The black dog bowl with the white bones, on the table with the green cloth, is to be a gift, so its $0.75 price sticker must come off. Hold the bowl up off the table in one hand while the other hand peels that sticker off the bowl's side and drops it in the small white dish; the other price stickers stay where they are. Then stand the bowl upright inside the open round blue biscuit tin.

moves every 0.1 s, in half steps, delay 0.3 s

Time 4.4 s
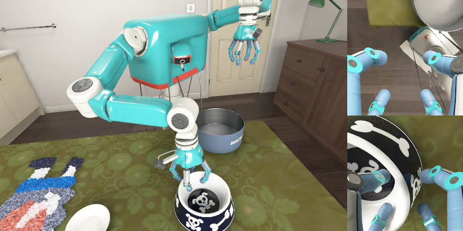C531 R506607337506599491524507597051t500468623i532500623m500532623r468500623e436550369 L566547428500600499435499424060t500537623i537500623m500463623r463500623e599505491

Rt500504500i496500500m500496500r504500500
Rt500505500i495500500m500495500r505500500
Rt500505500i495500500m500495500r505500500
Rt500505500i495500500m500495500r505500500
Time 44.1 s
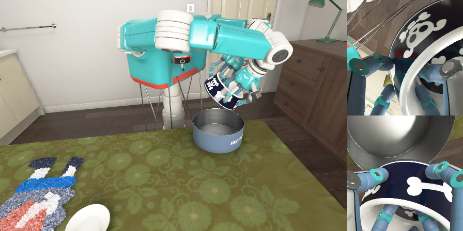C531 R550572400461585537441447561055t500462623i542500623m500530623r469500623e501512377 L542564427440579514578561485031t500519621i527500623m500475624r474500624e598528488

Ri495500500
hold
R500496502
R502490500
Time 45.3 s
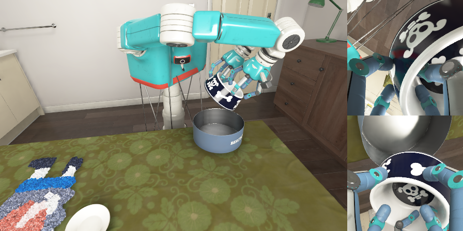C531 R557560396465588533439452563059t500464623i536500623m500536623r464500623e504507381 L542564427440579514578561485031t500519621i527500623m500475624r474500624e598528488

R465432448477500473500 L498496502
R472448461480500480500
R481466474487500487500
R489482489493500493500
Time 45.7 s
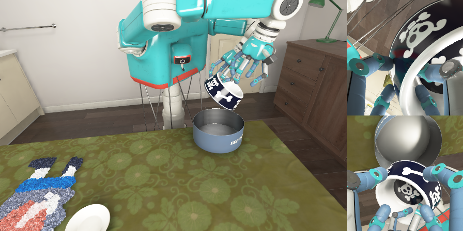C531 R552546385482597518433475569059t500464623i536500623m500536623r464500623e490495376 L542564427440579514578561485031t500519621i527500623m500475624r474500624e598528488

R496492498
hold
hold
hold
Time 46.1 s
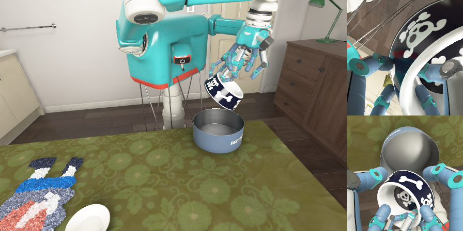C531 R550542381489599512431484571059t500464623i536500623m500536623r464500623e484492375 L542564427440579513578561485031t500519621i527500623m500475624r474500624e598528488

hold
Rt500498501i503500501m500502501r497500501
Rt500489503i515500502m500510503r486500502
Rt500478503i537500499m500523503r462500498
Rt500470500i549500490m500530500r451500490
Rt500477498i543500484m500526497r460500487
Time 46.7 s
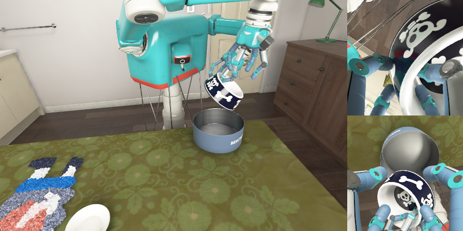C531 R550542381488599512431483571066t500460624i541500624m500539624r460500624e484492375 L542564427440579513578561485031t500519621i527500623m500475624r474500624e598528488

Rt500486497i521500489
Rt500492498i510500493r489500492
Ri506500495r492500494
Rt500499499
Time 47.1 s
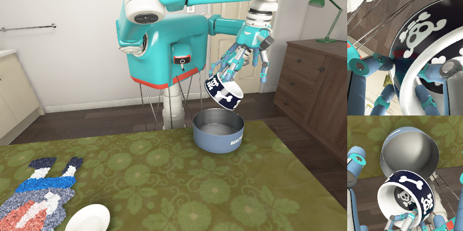C531 R550542381488599512431483571126t500431624i590500614m500570624r412500615e484492375 L542564427440579513578561485031t500519621i527500623m500475624r474500624e598528488

R500496502500498500500t500510500m500492500 L502496500498498502500
R502496502500492500500t500513500m500489500r499500499 L510494499498496504500
R506494503500486498500t500511500m500489500 L523494494499492508500
R508494503500478498500t500508499m500490499 L537492490499486512500
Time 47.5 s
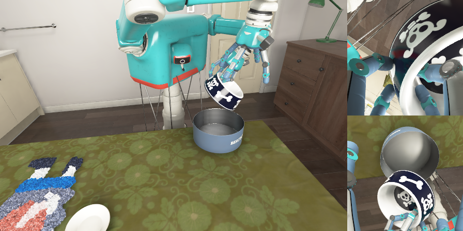C531 R550542381488599512431483570126t500430623i594500610m500570624r404500609e484492375 L542564427440579513577561485031t500519621i527500623m500475624r474500624e599528488

R510492505498472496500t500506500m500490500 L548490487496482516500
R513492505498466496500t500505500m500489500 L556490486496478520500
R515490506498462496500t500506500m500489500 L562490484496476522500
R517492506498460496500t500507500m500489498 L562490482496474522500
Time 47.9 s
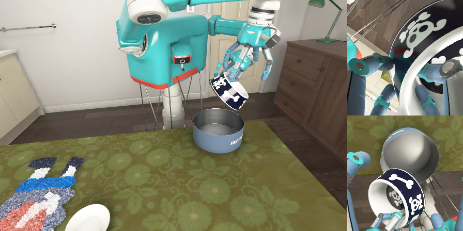C531 R552541381488599510421485559099t500443623i594500610m500555623r405500610e486492375 L550563425432573506573568491031t500519621i527500623m500475624r474500624e602531492

R517492506498460496500t500508500m500489495 L558494480495472524500
R515492506498462496500t500508500m500488491 L553502477495470526500
R517492508501462494500t500507499m500487490 L547512475495468530500
R521496512501462494500t500507497m500489493 L539520472497464532500
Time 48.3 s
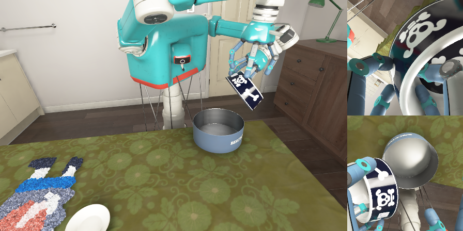C531 R556540382489599505407488534077t500451623i594500610m500542621r405500610e490493377 L563562420421560490561580503031t500519621i527500623m500475624r474500624e606536498

R522504516498464496500t500509493m500491496 L533526471497464532500
R526508521498464496500t500511490m500498498 L527530473495468530500
R529510525498466496500t500511491m500496499 L517532476495474524500
R531514527498466496500t500509495 L510530479496482516500
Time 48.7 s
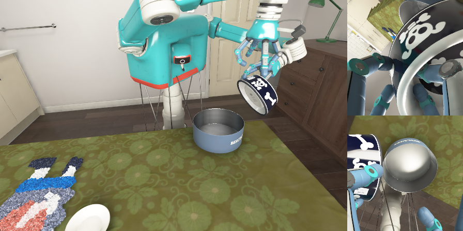C531 R561540385492600502400492503050t500463618i594500610m500527612r405500610e494494378 L573567413414538465535593514031t500518620i527500623m500474624r478500622e607546503

R531516527498466496500t500507498 L506524485499488510500
R531516527500466496500t500498503m500497499r499500499 L501516490500494504500
R529516527500468496500t500501500i499500500m500489495r501500501e524506517 L496506496
R527518527498470496500t500501499i502500498m500500501r499500499 L498500500498498500500
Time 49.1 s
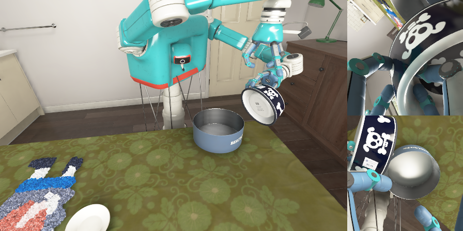C531 R568543389494600499402494481037t500474611i594500610m500524611r405500610e499496381 L575573408416528454523596516031t500518620i527500623m500474624r478500622e605554504

R524520523498476496500t500504498i503500497m500503502r498500498
R520522520500482496500i502500498
R513528513500490498500i502500498
R507532511m500501500r497500497
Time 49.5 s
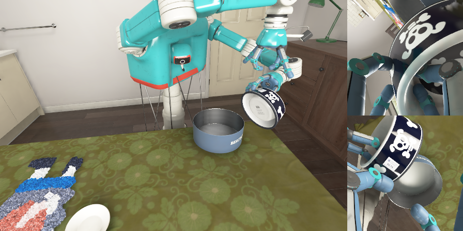C531 R575549395498600498409497458034t500475611i593500611m500522611r406500610e505498385 L575575408416527453522596516031t500518620i527500623m500474624r478500622e604555504

R505530511500498500500i502500498
R505526509
R501522506i502500498
R500514504
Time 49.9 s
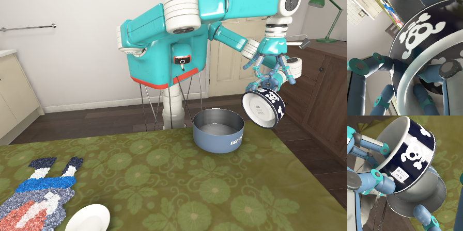C531 R577555397498600498411497455034t500476611i591500613m500523611r406500610e507501385 L575575408416527453522596516031t500518620i527500623m500474624r478500622e604555504

R500504504
hold
hold
hold
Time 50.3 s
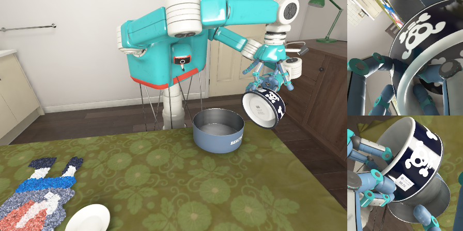C531 R577559397498600498411497455034t500476611i590500614m500523611r406500610e508503385 L575575408416527453522596516031t500518620i527500623m500474624r478500622e604555504

R498502502500500498500
R496510502500502496500
R492520501501502494500
R492526503501500494500
R492526503501500494500
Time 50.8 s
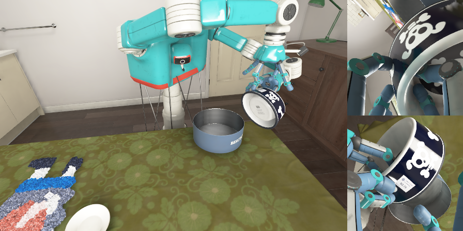C531 R577560397499600498411499455034t500476611i590500614m500523611r406500610e507504385 L575575408416527453522596516031t500518620i527500623m500474624r478500622e604555504

R494522503
R496516502
R498510502500500498500
R500504502
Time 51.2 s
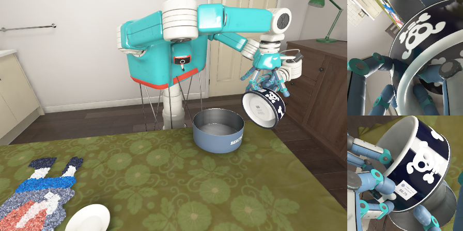C531 R576566398503600499410502456034t500476611i590500614m500523611r406500610e505507382 L575575408416527453522596516031t500518620i527500623m500474624r478500622e604555504

R498502502
hold
hold
Rt500504500i506500495m500496500r498500498
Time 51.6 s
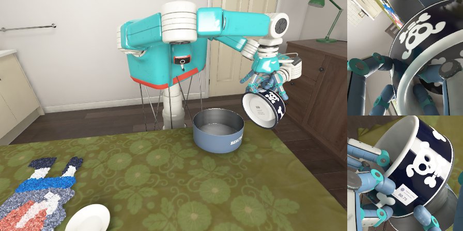C531 R576568398504600499410503456034t500476611i590500614m500523611r406500610e504507381 L575575408416527453522596516031t500518620i527500623m500474624r478500622e604555504

hold
Rt500504500m500496500
Rt500503501m500496501
Rt500503501m500496501
Rt500503501m500496501
Rt500503500m500495500
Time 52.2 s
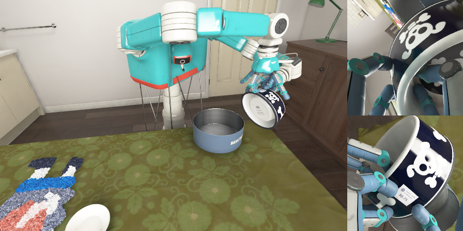C531 R576568398504600499410503456026t500481610i595500609m500520610r406500610e504507381 L575575408416527453522596516031t500518620i527500623m500474624r478500622e604555504

Rt500498500m500495500
Rt500500499m500499500
Rt500503498i499500501m500497497r499500499
Rt500505498i496500503m500496497r502500502
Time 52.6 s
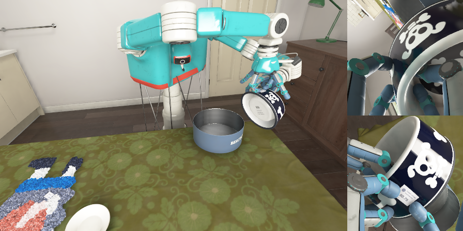C531 R576567398504600499410503456019t500483611i596500609m500516611r406500610e504507381 L575575408416527453522596516031t500518620i527500623m500474624r478500622e604555503

Ri494500505r504500503
Ri495500504r504500503
Ri495500504r504500503
Ri495500504r505500504
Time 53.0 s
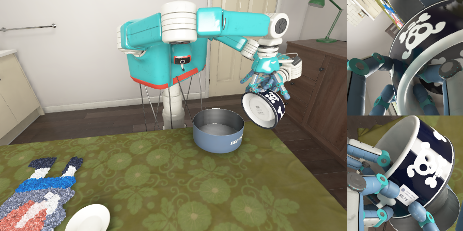C531 R576567398504600499410503456019t500483611i593500611m500515611r408500612e504507381 L575575408416527453522596516031t500518620i527500623m500474624r478500622e604555503

hold
R500500502
R502500504t500503498i499500500r500500499
R504500504
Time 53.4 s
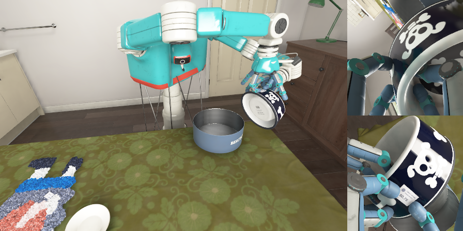C531 R576567398504600499410503456019t500483611i588500616m500515611r413500616e504507381 L575575408416527453522596516031t500518620i527500623m500474624r478500622e604555503

R504500504
R504500504
hold
R500500504500500500500
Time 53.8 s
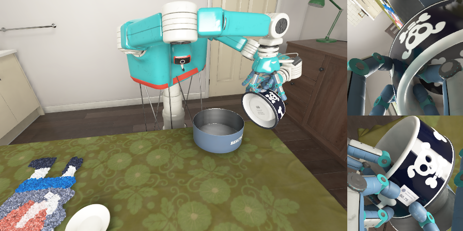C531 R577568398504600499410503456019t500483610i584500618m500516611r416500618e505508382 L576575408416527453522596516031t500518620i527500623m500474624r478500622e604555504

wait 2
R502500504
R504500504
R503500506
Rt500502499
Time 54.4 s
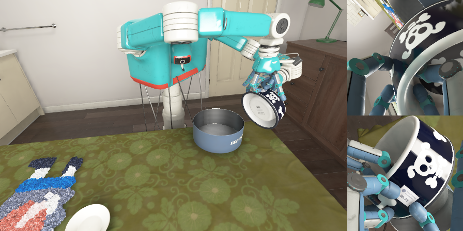C531 R577568398504600499410503456020t500483610i582500619m500516611r417500619e505508382 L576575408416527453522596517031t500518620i527500623m500474624r478500622e604555504

hold
R500500502
hold
R502500502
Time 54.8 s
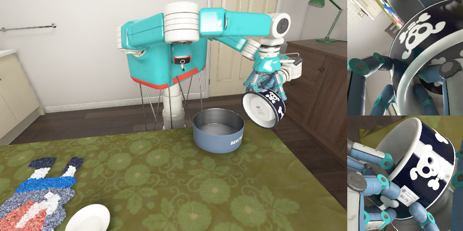C531 R577568398504600499410503456020t500483610i582500619m500516611r417500619e506508383 L575575408416527453522596517031t500518620i527500623m500474624r478500622e604555504

R502498504
R502496504
R502494504
R502490504
R500486502
R498482502
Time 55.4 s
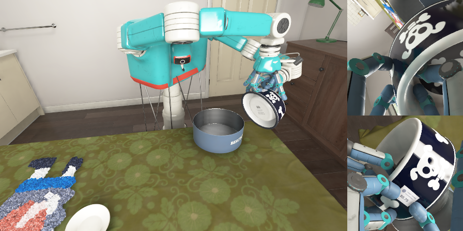C531 R578567399504600499410503456019t500483610i582500619m500516611r417500619e506508383 L575575408416527453522596516031t500518620i527500623m500474624r478500622e604555504

R498480502
hold
hold
hold
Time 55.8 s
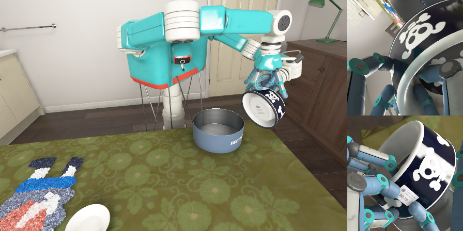C531 R578565399504600499410503456019t500483611i582500619m500515611r417500619e506506383 L575575408416527453522596516031t500518620i527500623m500474624r478500622e604555504

R498490502
R496484500
R488478495500504500500
R477478488500510500500
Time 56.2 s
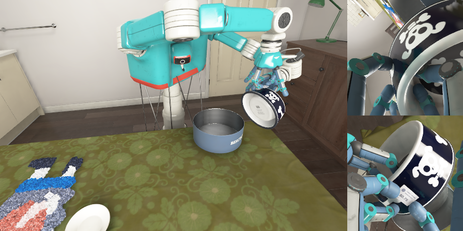C531 R578563399504600499410503456019t500483611i582500619m500515611r417500619e506506383 L575575408416527453522596516031t500518620i527500623m500474624r478500622e604555504

R458480475500520500500
R440488463500528500500
R421500451500534500500
R410510442500540500500
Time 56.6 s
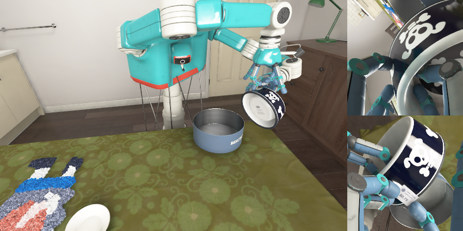C531 R572560395504600498406503466019t500483611i582500619m500515611r417500619e501503380 L575575408416527453522596516031t500518620i527500623m500474624r478500622e604555504

R404514439502544500500
R402514437502544500500e403494466
R404512437500544500500
R404512439500544500500
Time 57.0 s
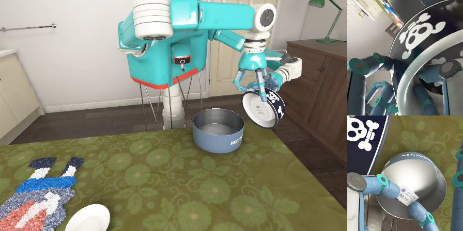C531 R555562384503600498400503491019t500483611i582500619m500515611r417500619e483502370 L575575408416527453522596516031t500518620i527500623m500474624r478500622e604555504

R404514439500544500500
R404514437500544500500
R404514439502544500500
R404514439502542500500
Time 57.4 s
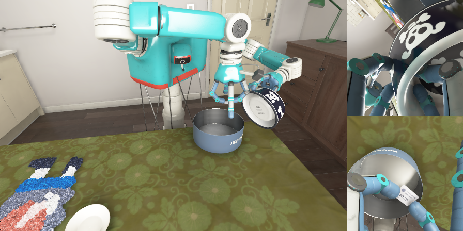C531 R534565370503600497403504524019t500483611i582500619m500515611r417500619e462502366 L575575408416527453522596516031t500518620i527500623m500474624r478500622e604555504

R406514438500542500500
R406514438500544502500e422494516
R404512439500544502500
R404512439500544500500
